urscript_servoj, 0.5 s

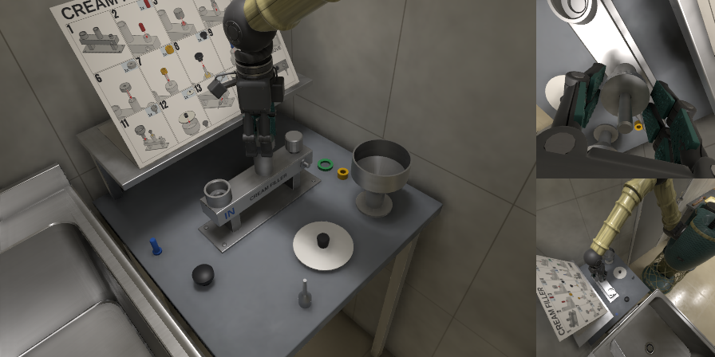R joints 147 15 1 93 -16 -54 -32, 789 -350 185, 0 0 -100, 56 -83 0, 58. Torso joints 540. Camera 341 87 666, 51 -51 -69, -75 -66 -7
servoj([2.5579, 0.2617, 0.0217, 1.6161, -0.2824, -0.9453, -0.5576])
rq_move(123)
set_torso([0.540])

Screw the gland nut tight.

servoj([2.5460, 0.0859, -0.1574, 1.6206, 0.0270, -0.9138, 0.1104])
rq_move(149)
